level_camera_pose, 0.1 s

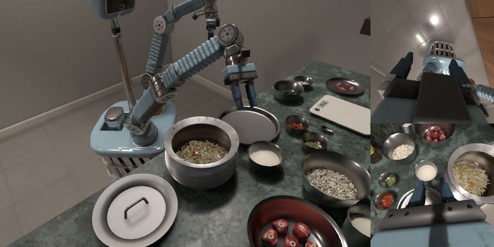R 169 433 625, 15 68 -72, -95 -10 -29, 37. L 118 489 1340, 0 100 0, -9 0 -100, 94. Camera 606, -3 63 78, 100 5 0
R542608406515568428405490471037 L530622585500600500491500400094

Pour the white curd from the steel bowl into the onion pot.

R555618403526564428414481453037 L529622585500600500491500400094
